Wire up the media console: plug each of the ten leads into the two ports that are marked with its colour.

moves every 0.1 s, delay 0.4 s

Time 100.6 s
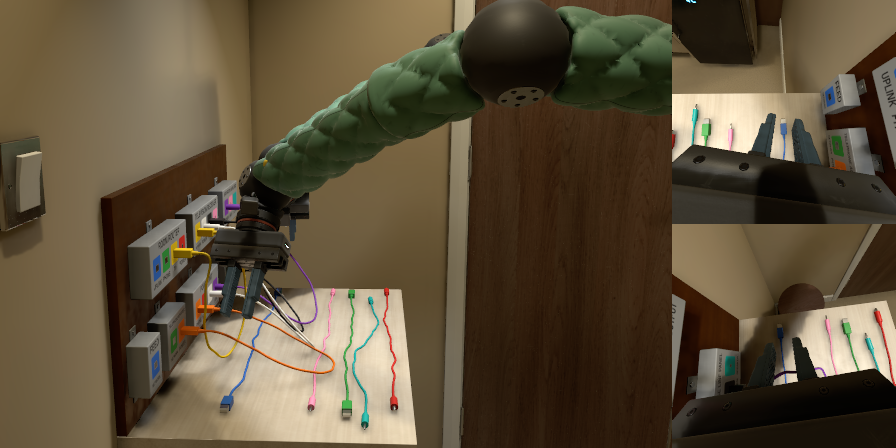C511 R471589644498580560600499505024e567491680 L462589512483580443404500529024e554493460

R500504505 L500505499
R501501502
hold
L501498499
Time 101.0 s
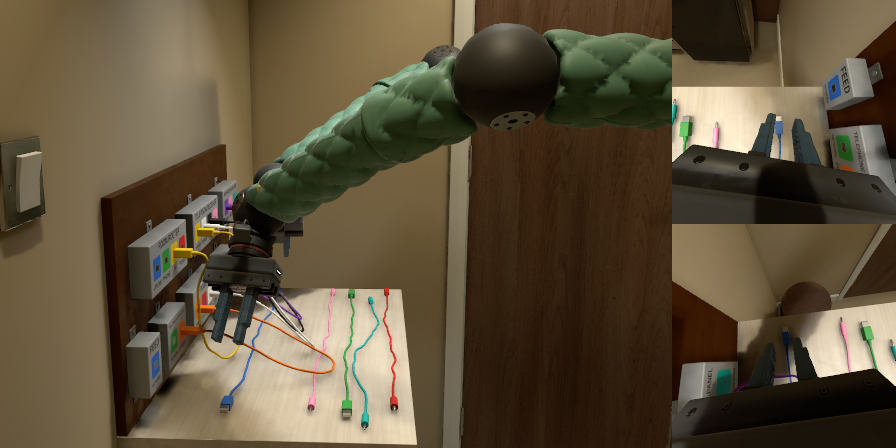C511 R468599651496580560600500506024e566497681 L460598512482580443405499530024e552499463

hold
hold
hold
hold
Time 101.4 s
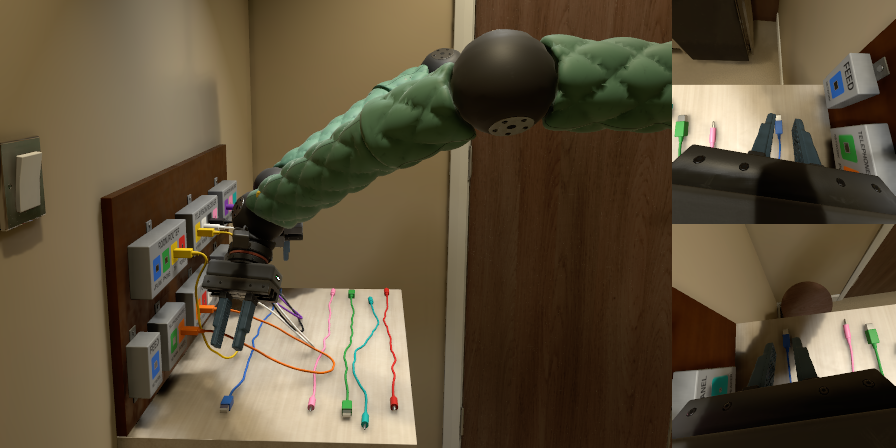C511 R468600652497580560600500506024e566498681 L459600513481580443405499530024e552500463

hold
hold
hold
hold
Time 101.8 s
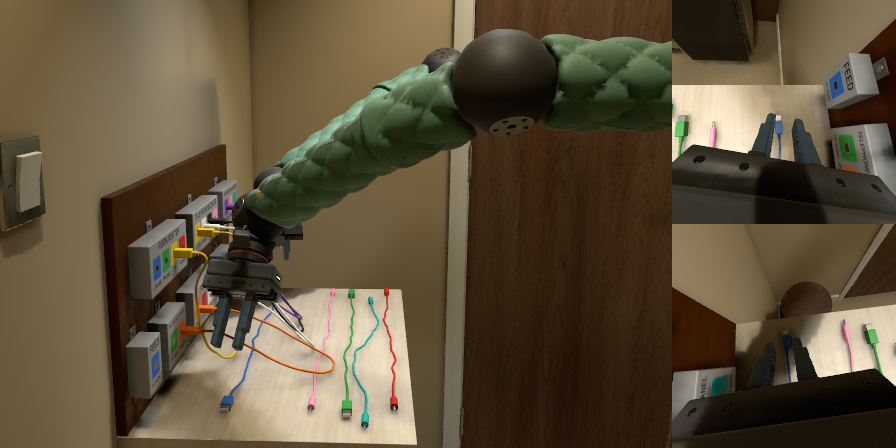C511 R468600652497580560600500506024e566498681 L459600513481580443405499530024e552500463

R501502502500501500500 L500503499
R500508505 L500509499
R500517509500502500500 L501518500
R499525511500502500500 L501525500500501500500e494523518
R500529510 L501529500
R500528507500501500500 L500528500
R501526504 L501527499
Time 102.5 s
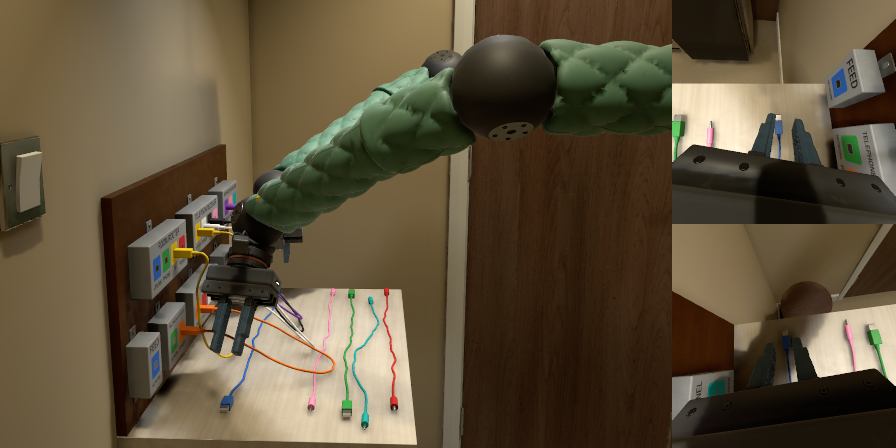C511 R467604654498580560600500504024e566501681 L459604512482580443405500530024e552503464

R500521500 L501522499
R501515499 L501515499
R501508499 L501509499
L501503499
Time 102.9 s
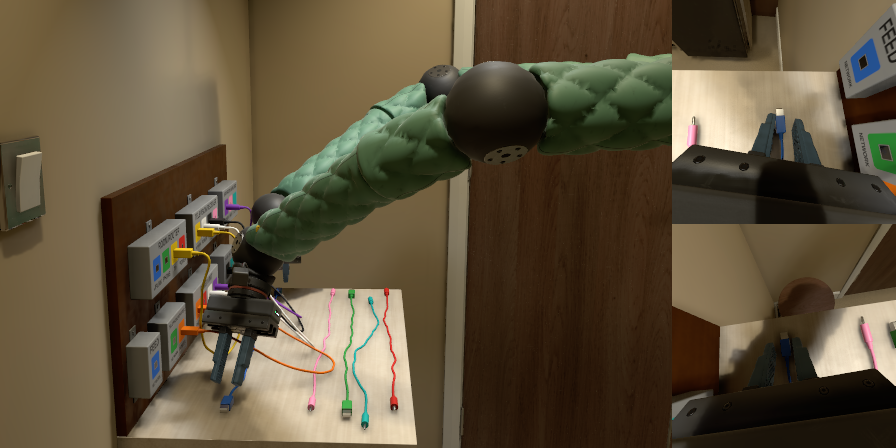C511 R467617658499580560600500502024e565509679 L459617513481580443405500531024e551510467

hold
R501499499500500500476 L501499500499500500476
hold
hold
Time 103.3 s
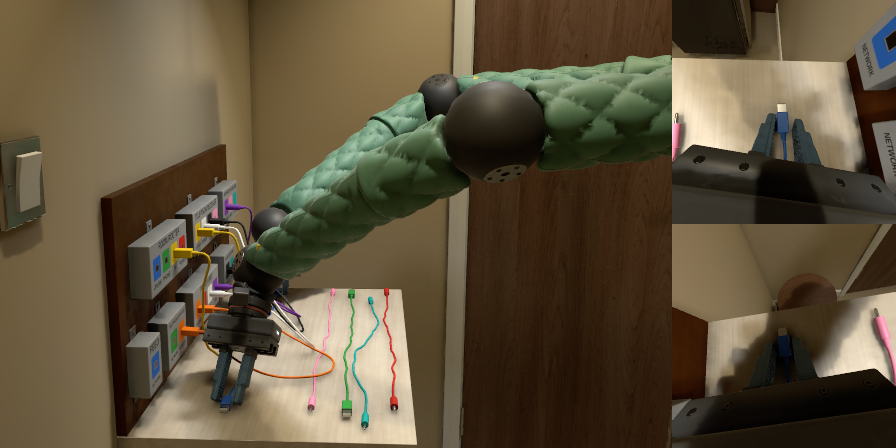C511 R467622658499580560600500502024e565512678 L458622512481580443405499531024e551514468

L501499499
hold
hold
R503495494 L501495499e499505510
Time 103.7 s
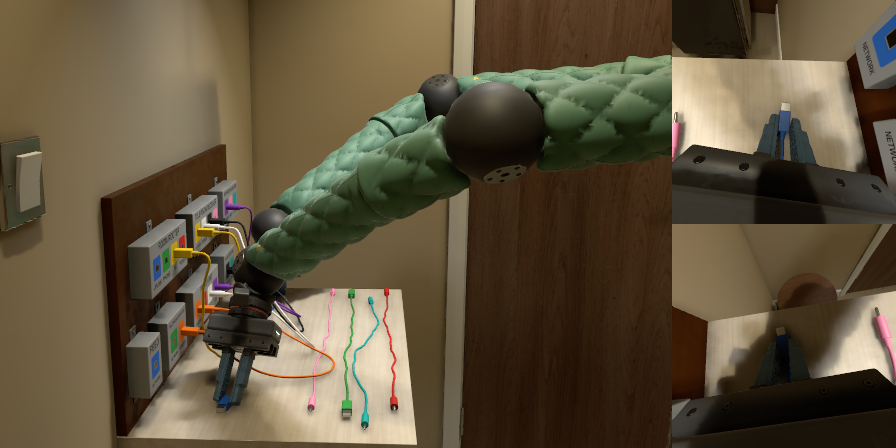C511 R466622658499580560600500502014e564512677 L459622513481580443405499531014e551514468

R506490487 L501490499e498503510
R508481478 L502482500e498499508
R509474473 L503475500e499494505
R508464475 L503467501e499490504
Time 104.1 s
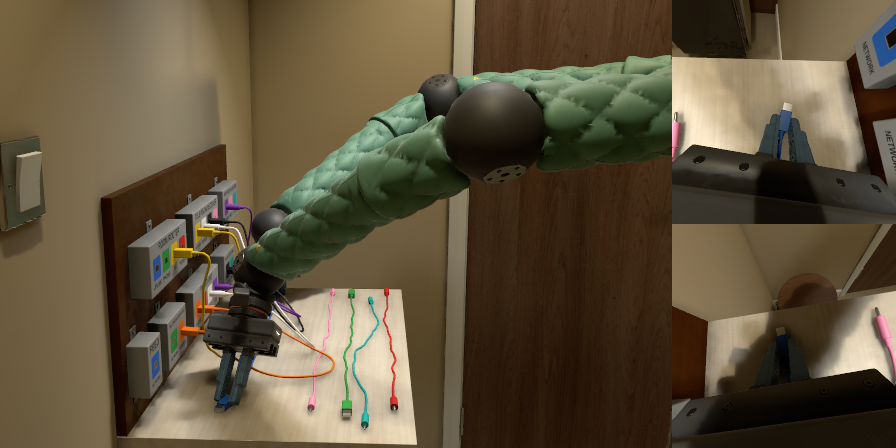C511 R466622658499580560600500502014e564512677 L459622513481580443405499531014e551514468

R506457482 L502461501e499489502
R505452489 L504458501e500487501
R508453494 L508458501e501485499
R519458498500499500500e505480507 L520462502e503484493
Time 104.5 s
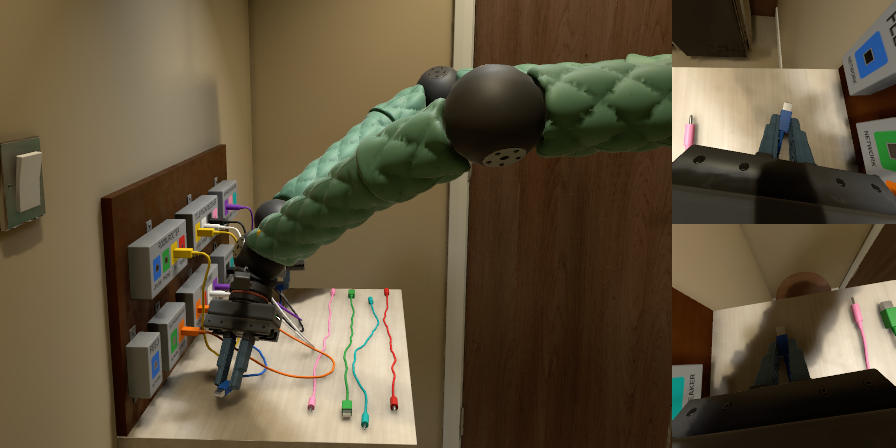C511 R469614648499580560600500502014e564508677 L459614513481580443405500531014e551509467

R532465500500498500500 L534467500500499499500e505483487
R544478504500497500500 L547478498500498499500e506488483
R551491507500497500500 L554490497e507494481
R552497509500497499500 L556496497500498500500e507498481
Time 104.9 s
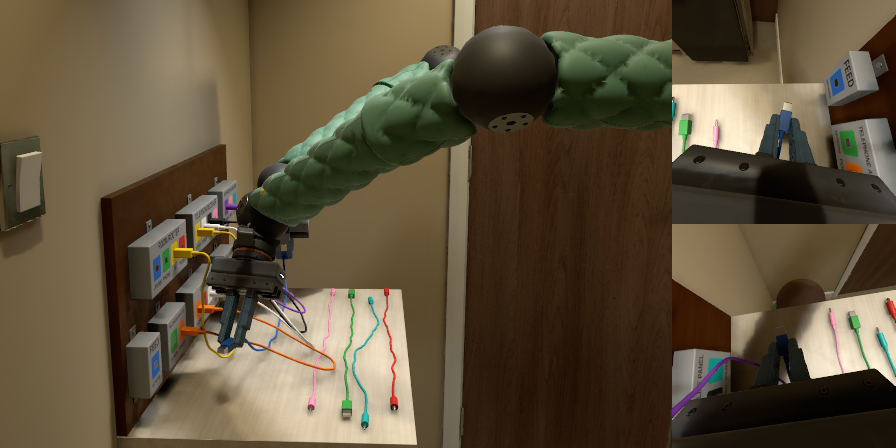C511 R472595644498580560600500503014e566496680 L461597514481580443405499531014e552499463

R553499508500497499500 L557497497e507499482
R553499507501496499500 L557496496500498499500e507499483
R552498502501495499500 L555496496500499499500e507499484
R545494486500491500500 L546494493500504499500e508497484
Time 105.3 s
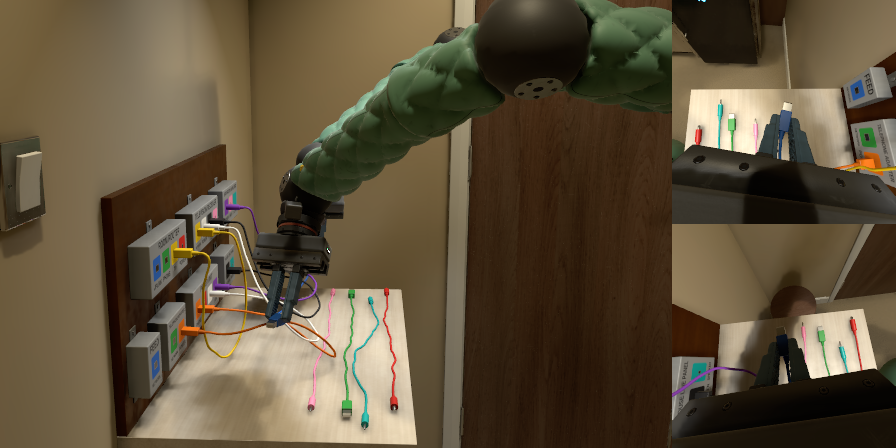C511 R494587647495580560600501508014e577485696 L485589513482580442404499530014e558488449

R534490470500486500500 L533493490500509499500e509495483
R516486455500484499500 L513493488500513500500e508495486
R500485447500484499500 L494494487500515500500e507496488
R491486444500484500500 L485495488500516499500e506497490
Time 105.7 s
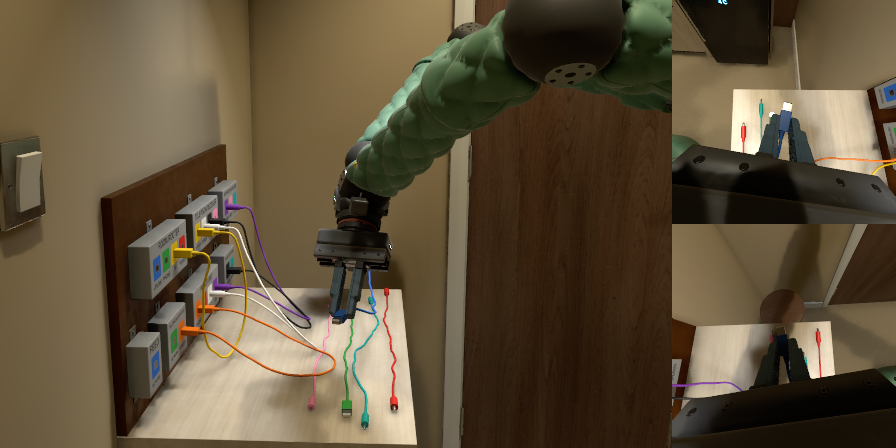C511 R513586648491580560599500515014e584483705 L505587513482580442404499530014e562486442

R488485444500484500500 L483494489500516500500
R488484446500484500500 L483492491500516501500
R489484446500484500500 L483491490500516500500
R490484446499484501500 L484491490500516500500
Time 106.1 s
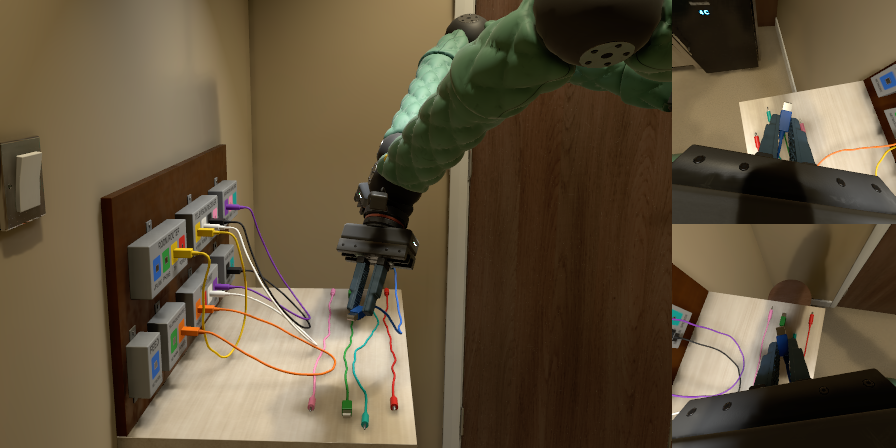C511 R518580625475580555591500541014e579477697 L507584507470580448414500551014e567481432

R490484445499484501500e482495464 L484492490500516501500
R489484444500483500500e482494461 L483492491500516501500e509508485
R488485445500484500500e484496462 L482492491500516500500e509516481
R488485446500484500500 L482493490500516500500
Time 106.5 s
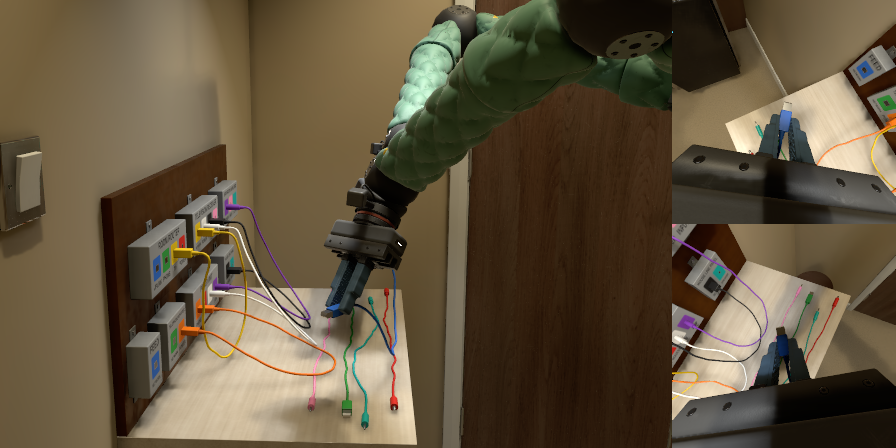C511 R513574602463580548579500561014e572474683 L499582503458580457428500570014e572479426

R489484447500484500500 L483493491500516500500
R489484447499484500500 L484491492500516500500
R489484448499484501500 L484492493500516500500
R486485448499483501500 L481496494500517501500e505504493
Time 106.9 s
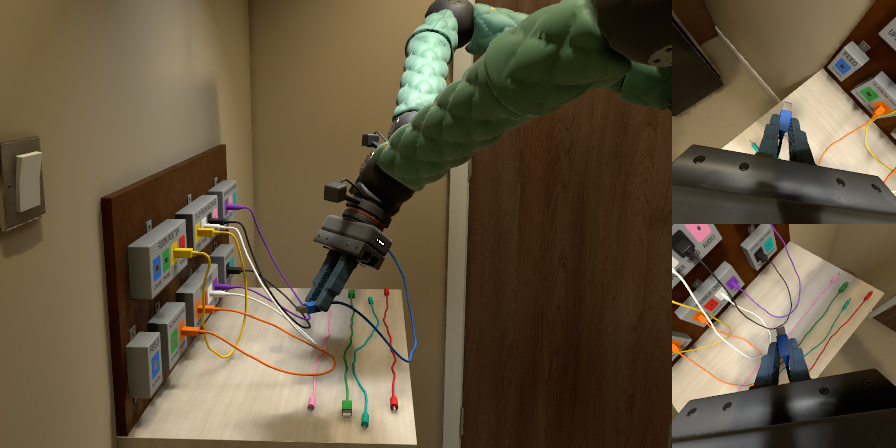C511 R507568577453580538562499579014e566470667 L491579498449580468447500585014e578482417

R481486449499482500500 L477502495500517501500e501506497
R471490456500482500500 L472514498501517500500e493512505
R462494464500483500500 L467526503500517500500e485518513
R458499478499486500500 L465535508500515500500e480526518
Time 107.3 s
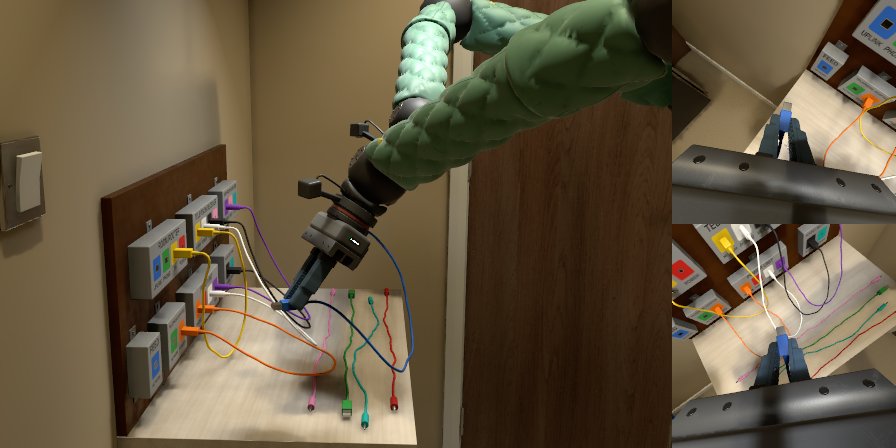C511 R503563556446580526544500590014e562468657 L484577495443580480467500594014e582482411

R457501489499488501500 L466540511500512500500e478540519
R462502497499490501500 L469535511500509501500e479540520
R467501499500492501500 L471529510500507501500
R475501501 L473517508500505500500
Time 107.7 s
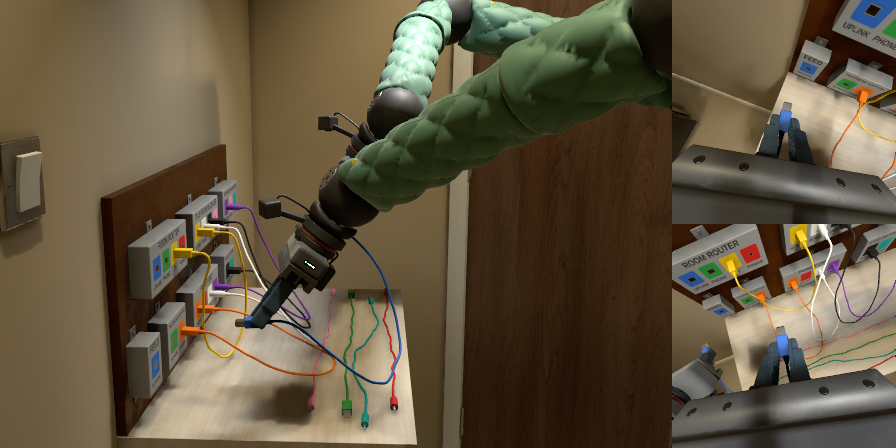C511 R486559537441580511517499599014e559471644 L469588495440580496494500600014e579488413

R484501502499499500500 L475505505
R490501502 L481499503
R495500502 L488498502e488506518
R498499501500500501500 L494499502
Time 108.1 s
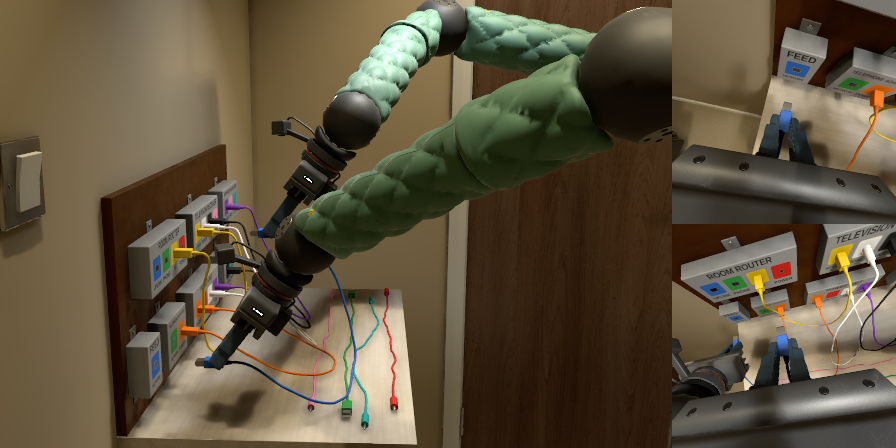C511 R471561535440580504506500600014e557475642 L455601498440580503505500600014e573499420

hold
hold
hold
hold
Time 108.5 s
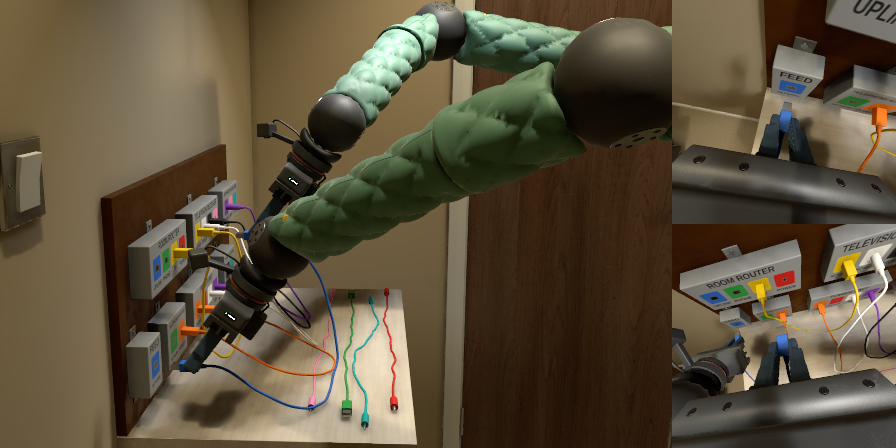C511 R468562535440580503506500600014e557476641 L448601499440580503506500600014e570499424

hold
R501499503 L502498502
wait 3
R502498501 L497497501
L493497502
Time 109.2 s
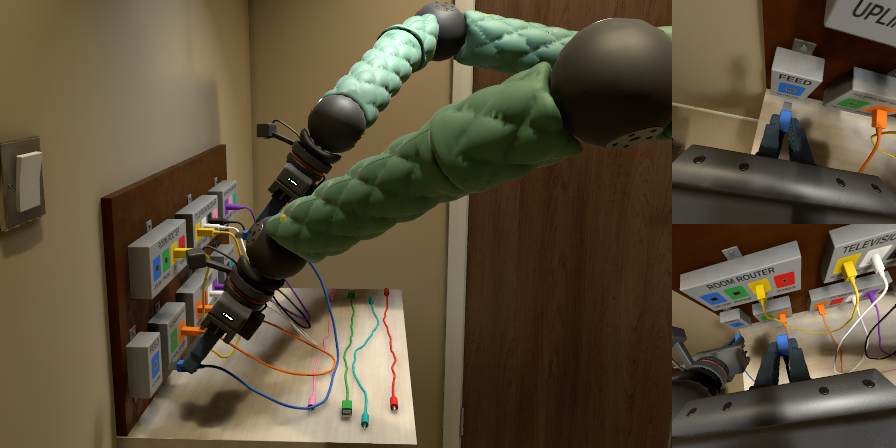C511 R468562535440580503506500600014e557477641 L448601499440580503505500600014e569499425

L490498502
L490499502
L491498502
L493498501
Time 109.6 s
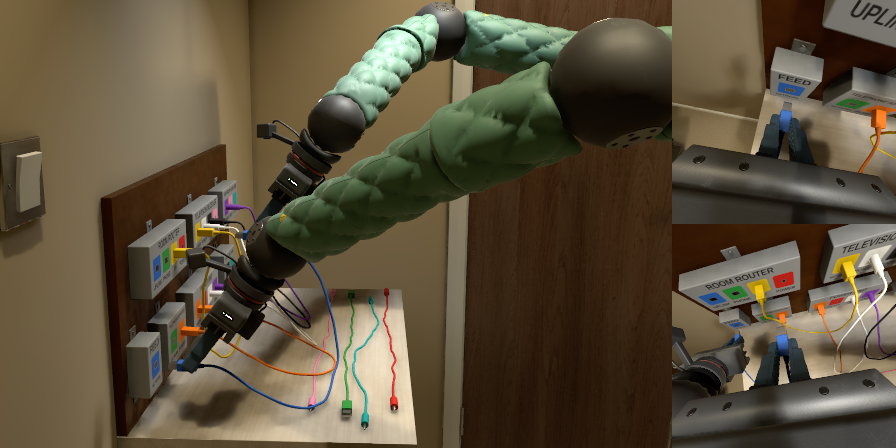C511 R468562536440580503506500600014e557477641 L447601499440580503505500600014e569500425

L493498501
L491498501500500501500e491506516
L492498502e492506515
Re497506492 L493498502
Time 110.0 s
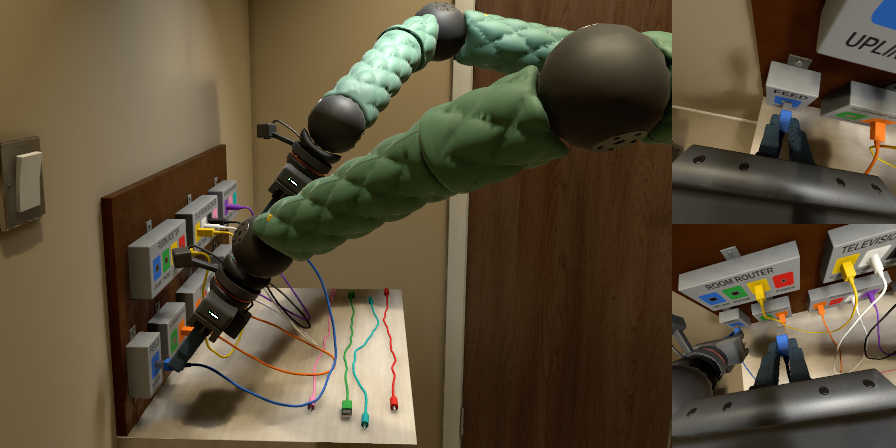C511 R468562536440580503506500600014e557477641 L442601499440580503505500600014e567501428

L494498501
L493498501
hold
hold
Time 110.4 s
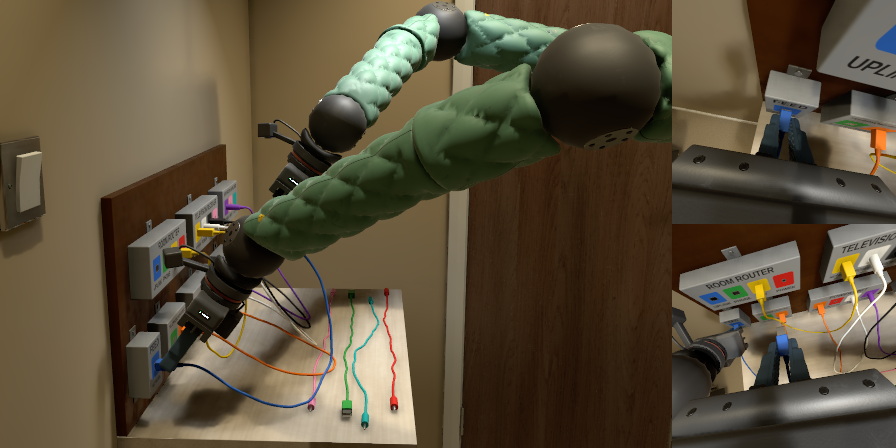C511 R468562536440580503506500600014e557477641 L440601499441580503505500600014e566500431

L497498501
L501498501500501502511
hold
L501498501
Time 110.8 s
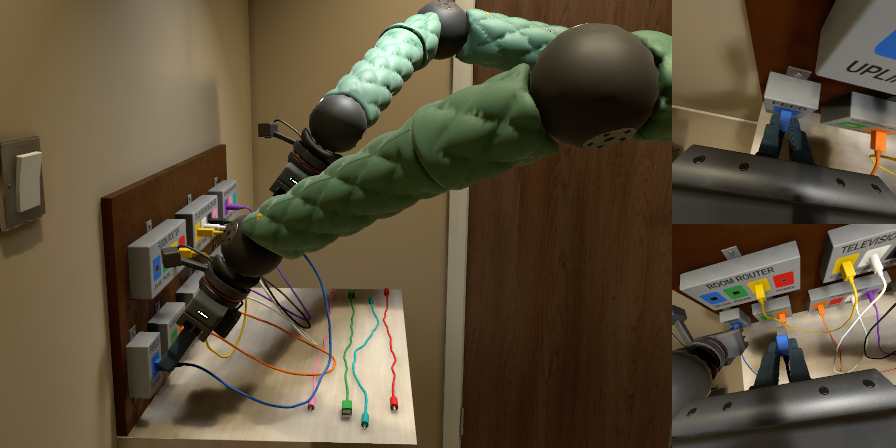C511 R468562536440580503506500600014e557476641 L440601499441581503505500600014e565501431

hold
L504496500
L508493500
L513489500
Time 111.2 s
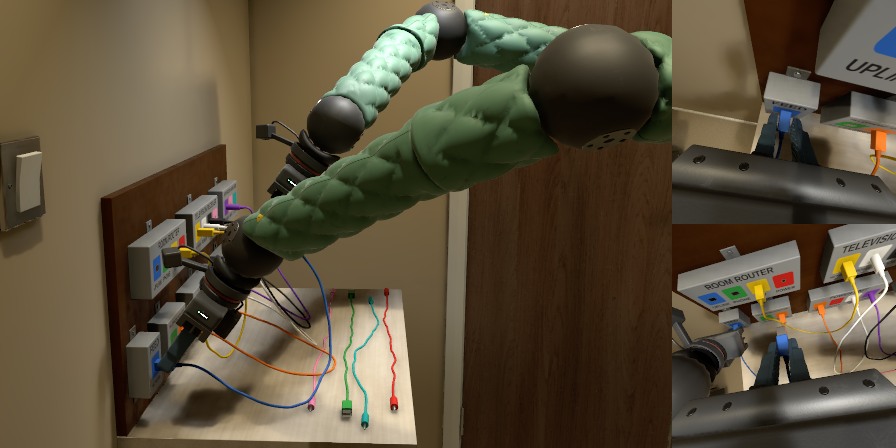C511 R467562536440580503506500600014e557476641 L439601500440580503506500600025e566501431

L521482500
L530475499e509488487
L536470498
L538468499
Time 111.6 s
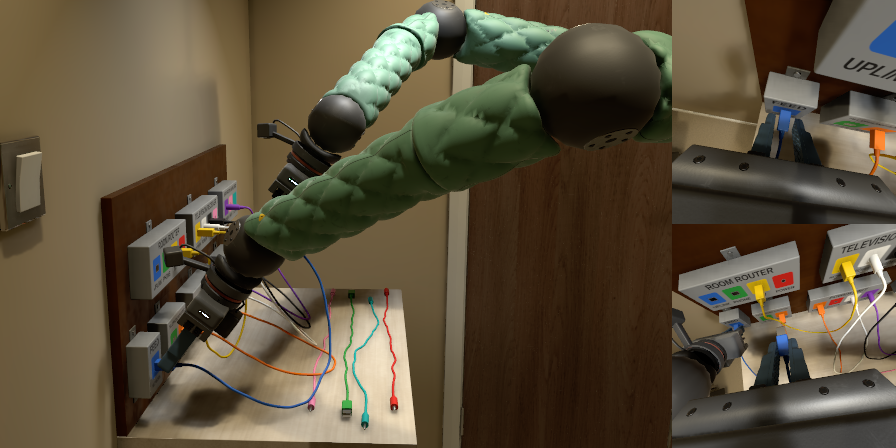C511 R468562536440580503506500600014e557476641 L441600499440580503506500600025e567499428

L539468499e515487482
L539468498e516487482
R499500496 L538469494500499499500e518488481
R497502488 L535470487500498499500e520489480
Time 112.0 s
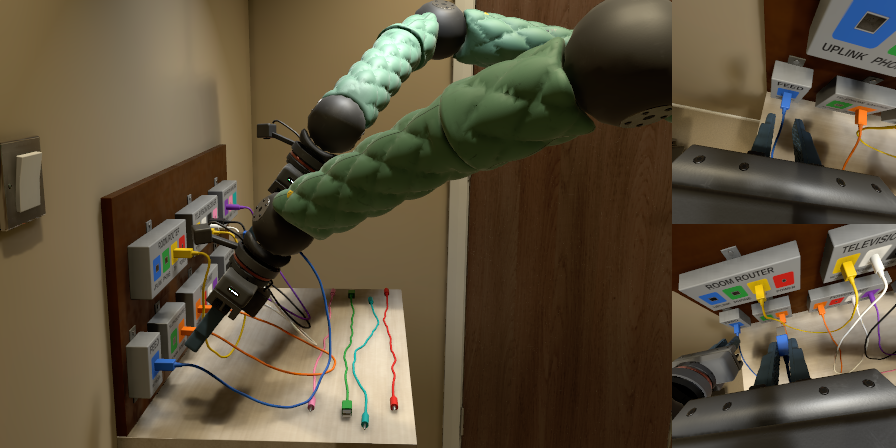C511 R468562536440580503506500600014e557476641 L454589499439579503506500600025e575492417

R493504474 L526475473500497500500e522494478
R489505462 L516483460500496500500e522499478
R488507454 L509489453500495499500e521503479
R487507455 L504491454500495499500e518503483
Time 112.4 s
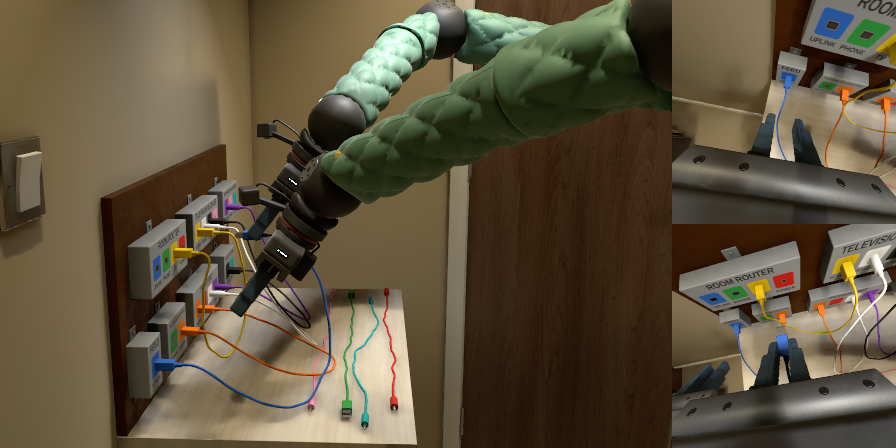C511 R467562534440580503506500600014e556477638 L470576496440580503505500600025e586485407

R484506464 L503492458500495500500e515502487
R482503474 L503493464500495500500
R480499488 L502493471499496500500
R479498498 L502494476499497500500
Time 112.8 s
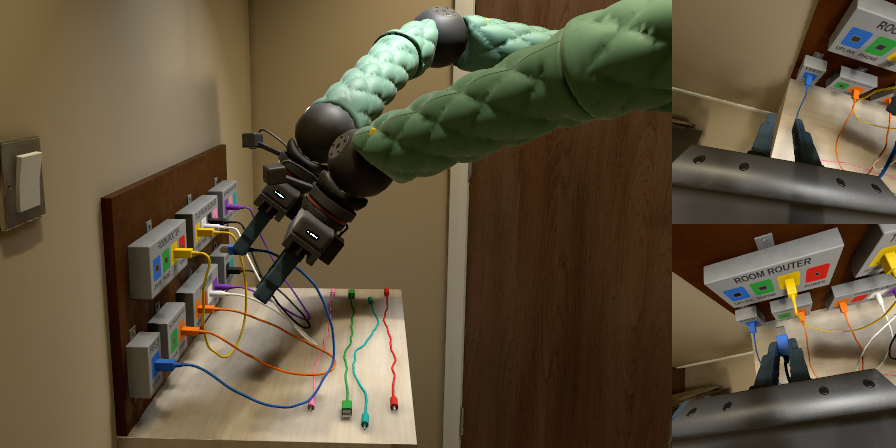C511 R463565520440580504506500600014e554481625 L476570482440580500500500600025e595484398

R483497502 L502495484
R488498502 L502497488500498500500
R495498501 L502498495
R499499501 L501498499
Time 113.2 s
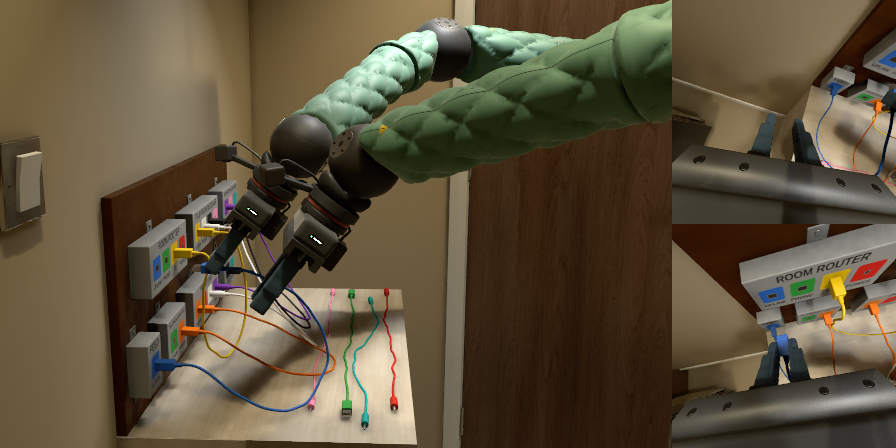C511 R454567507440580504506500600014e553488609 L477568464440580495492500600025e605485390

hold
hold
hold
L502498501
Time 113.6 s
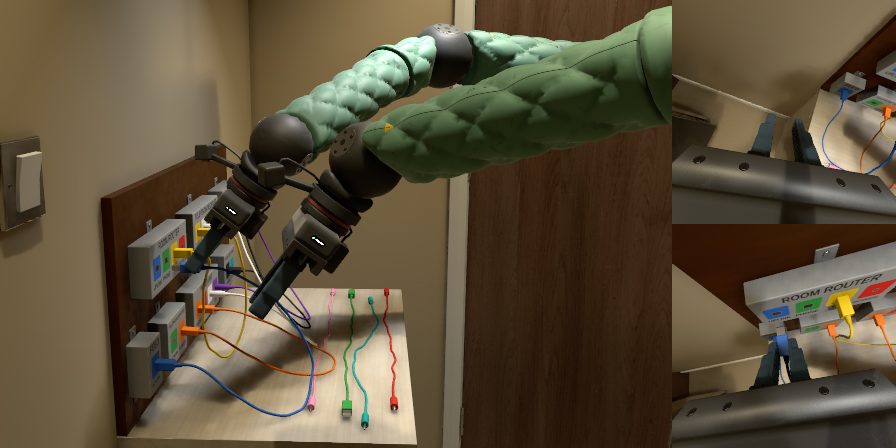C511 R449567507440580503506500600014e553490607 L477567459440580494490500600025e607486388

R501498501
R497498501
R493498501
R490498501
R490498502
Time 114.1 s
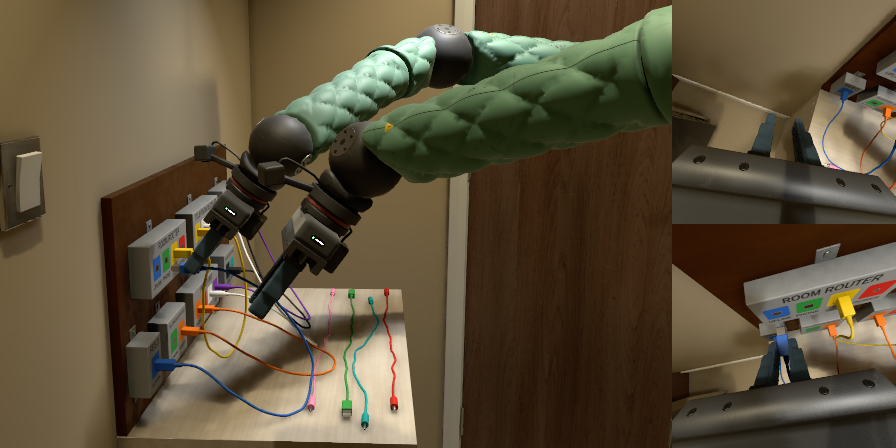C511 R448567507440580503506500600014e553490607 L477567459440580494490500600025e607486388

R491498503
R493498502
R493498501
R492498502
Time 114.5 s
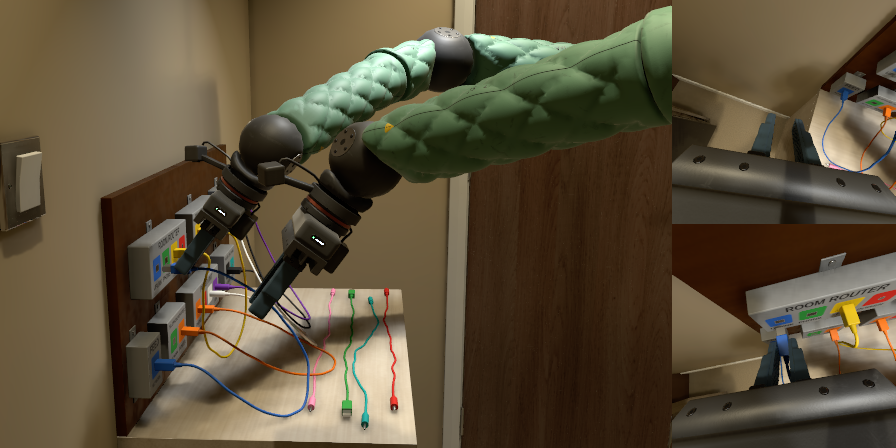C511 R444568507440580503506500600014e553492604 L477567459440580494490500600025e607486388

R492498502
R492498502
R492498502
R493498502
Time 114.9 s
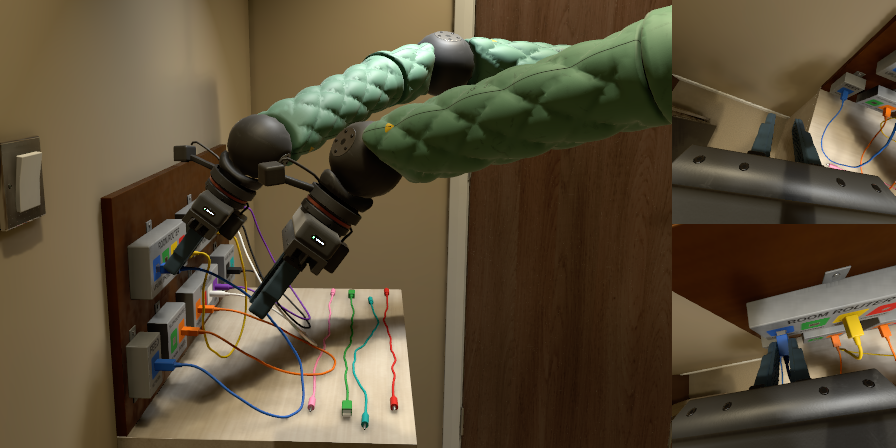C511 R441568507441580503506500600014e553494602 L477567459440580494490500600025e607486388

hold
hold
R498498502
R501498502500500502511
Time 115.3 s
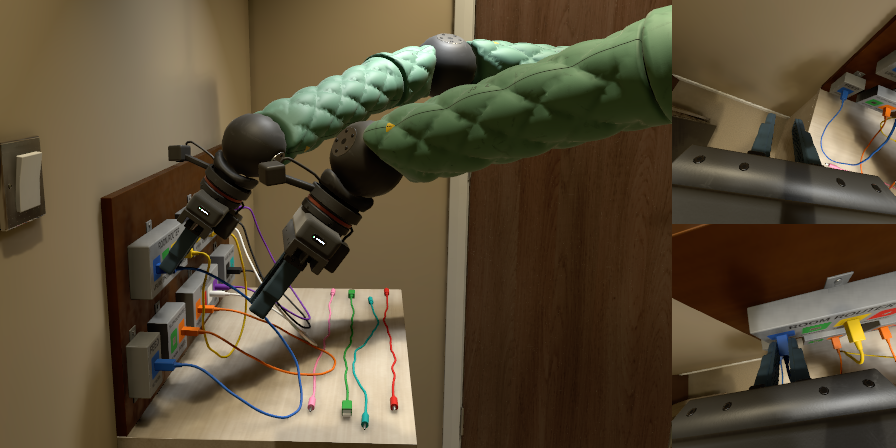C511 R440568507441581504506500600014e553495601 L477567459440580494490500600025e607486389

R502498502
hold
hold
R505495501
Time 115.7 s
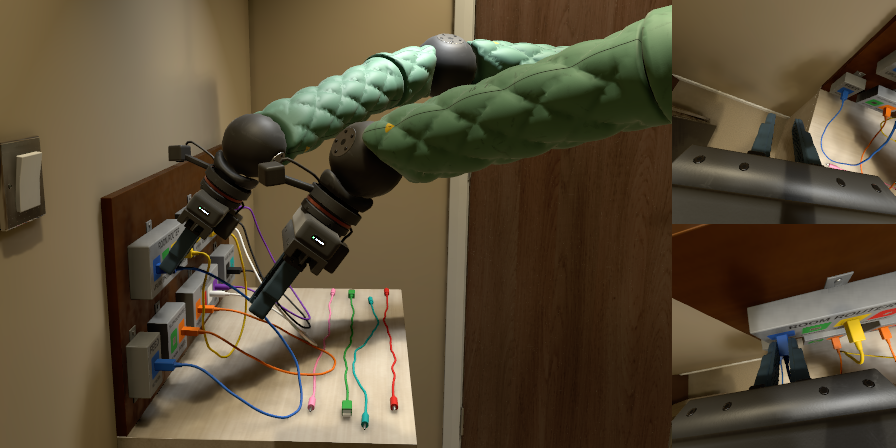C511 R440568507440580504506500600015e553494601 L477567459440580494490500600025e607486389

R509494500
R514491500
R525486501 L501499502
R535481505500502500500 L501499504500499500500
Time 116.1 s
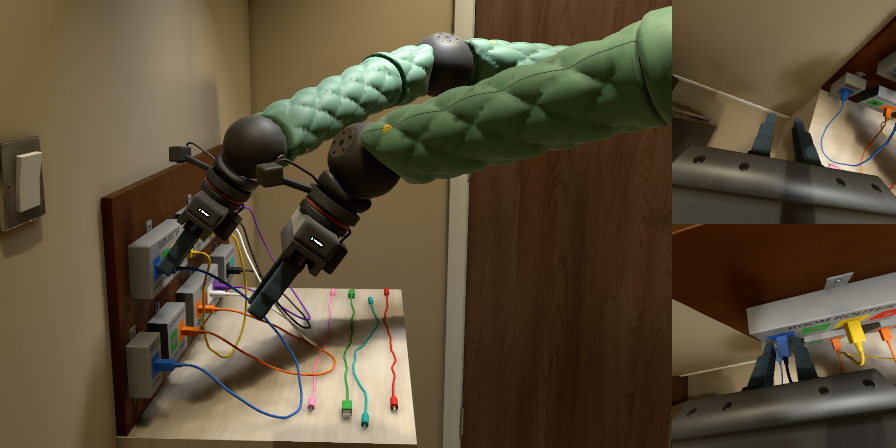C511 R440567507440580504506500600025e553493602 L477567459440580494490500600025e607485388

R539482519500506500500 L503498511500494500500e484498512
R535488533500511499500 L505497519500490501500e478496517
R527495546499515499500 L506498525500487500500
R521500553500518499500 L506499527500484500500
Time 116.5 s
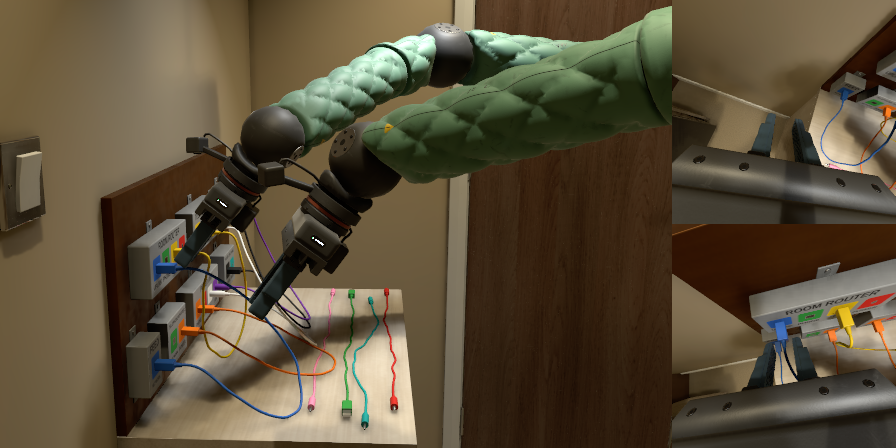C511 R450562508439579504507500600025e554486609 L477567459440580494490500599025e607486389

R517503555500518499500 L506500527499483500500
R516502555500519500500 L507500527499484500500e469496529
R517502555500519500500 L507498528500484500500
R519502556501519500500 L508497529500483500500
